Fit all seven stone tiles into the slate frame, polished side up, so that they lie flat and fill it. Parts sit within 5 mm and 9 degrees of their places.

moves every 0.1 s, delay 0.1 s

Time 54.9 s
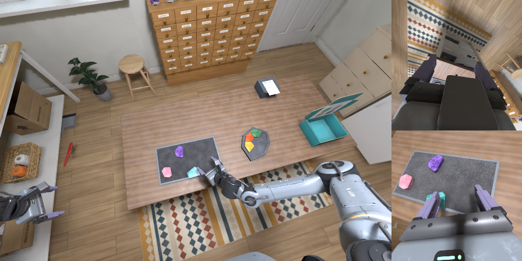C566 R509705287458568561582500557083e607626260 L361669243503599510448492585094e363549180 E487566

R471506486501510500500
R481505492501507500500
R489504495500504500500
R495504499
R499504500
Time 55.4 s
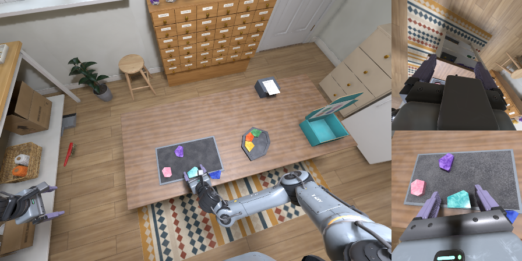C566 R495708280469567567591500542083e587639254 L361668243503599510448492585094e363549180 E487566

R500503500
R500502500
hold
hold
hold
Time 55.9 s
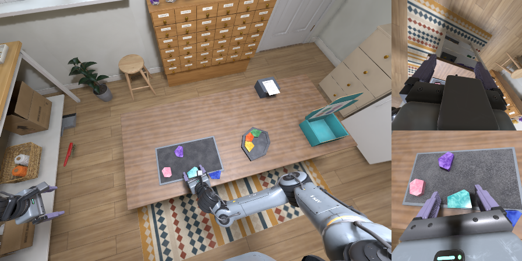C566 R494709281469567567591500542083e586640254 L361668243503599511448492585094e363549180 E487566

R500504500
R500508500501501500500
R500511500
R500512500
R501511501
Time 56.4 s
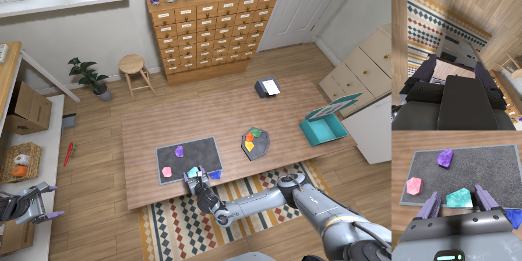C566 R494713280470566568591499541083e585641253 L361668243503599511448492585094e363549180 E487566

R500508500
R500506499
R500504500
hold
hold
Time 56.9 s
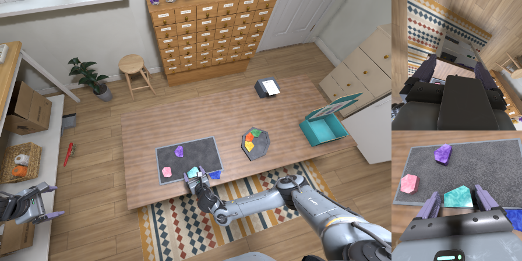C566 R494717281470566568591499541083e584642251 L361668243503599511448492585094e363549180 E487566

R500500500500500501473
hold
hold
hold
hold
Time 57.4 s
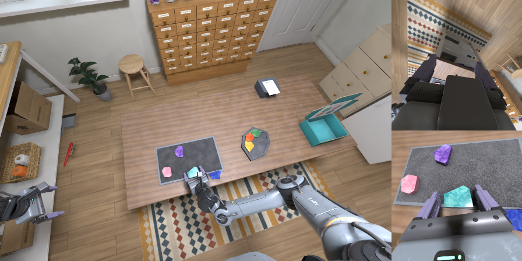C566 R494717281469566568591500541080e584642251 L361668243503599511448492585094e363549180 E487566

hold
hold
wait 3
R500495500
R500491500
R500486500
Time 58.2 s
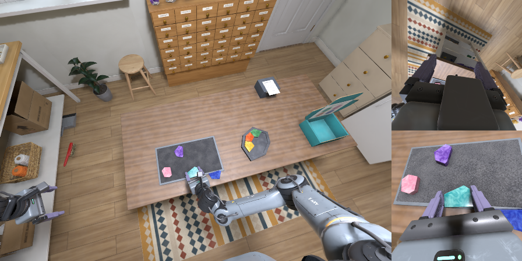C566 R494716281469566568591500541065e585641252 L361668243503599511448492585094e363549180 E487566

R501483500
R507481502
R515482505
R528486510500499500500
R540492514
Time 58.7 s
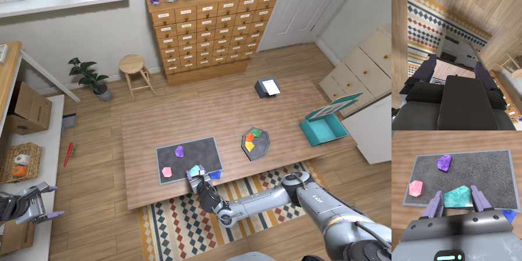C566 R498707281469566568591500541065e589639254 L361668243503599511448492585094e363549180 E487566

R546496516500499500500e543474508
R546499516500498500500
R545500516500498500500
R546500516
R545500516500499500500
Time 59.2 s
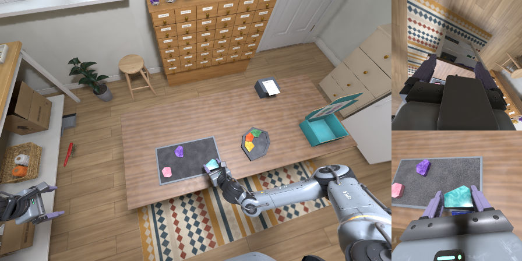C566 R521705290467567567590500544065e612625257 L361668243503599511448492585094e363549180 E487566

R545500516500498500500
R546500515500498500500
R546500515500498500500
R546500515e521472496
R546499516500499500500e518473496
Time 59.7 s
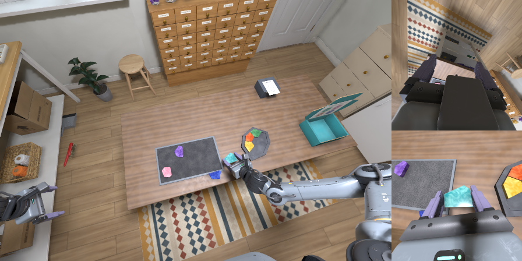C566 R546705298465567566589500546065e628609255 L361668243503599511448492585094e363549180 E487566

R545499516
R545501515500498500500
R546502515
R545503515500498499500
R538507513
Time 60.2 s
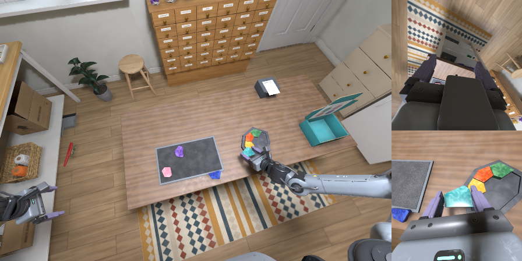C566 R571705307463566565587500549065e637596251 L361669243503599511448492585094e363549180 E487566

R529510511
R519509507
R511507504
R505506501
R501506500
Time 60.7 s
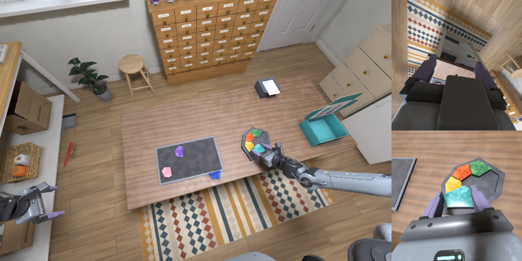C566 R586710312463567565587500550065e638595250 L361668243503599511448492585094e363549180 E487566

R500505500
R500504501
R500502500500499500500
R500501500
hold
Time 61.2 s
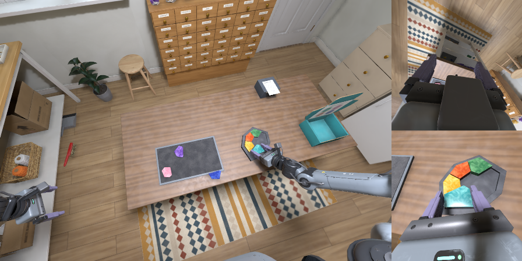C566 R586712312463567564586500550065e637597251 L361668243503599511448492585094e363549180 E487566

R500500500
hold
R500500500
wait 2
R499501500501500501500
R498502500
R499504499500501501500
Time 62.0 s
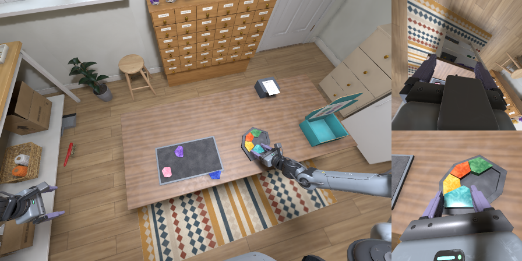C566 R586713312462566565586500550065e637597251 L361669243503599511448492585094e363549180 E487566

R500504500
R500505500
R499505500
R500505500
R500504500
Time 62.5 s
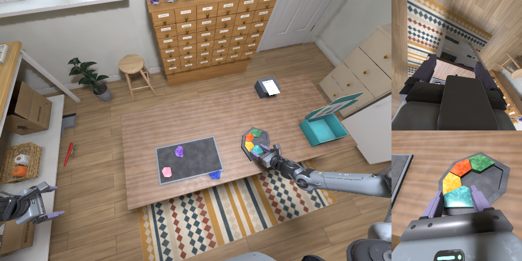C566 R585715312462566565587501550065e636600251 L361668243503599511448492585094e363549180 E487566

R498502498
R496502497500501500500
R497502497
R498502499
hold
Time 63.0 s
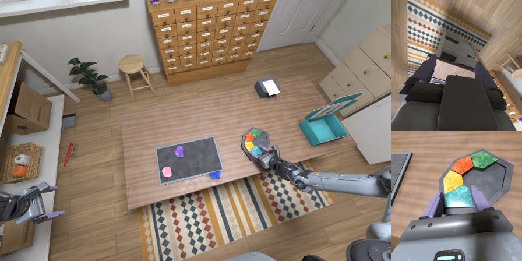C566 R584717311463566565587501549065e635601251 L361668243503599511448492585094e363549180 E487566

hold
R500500500500500500510
R500500500500500500505
hold
hold
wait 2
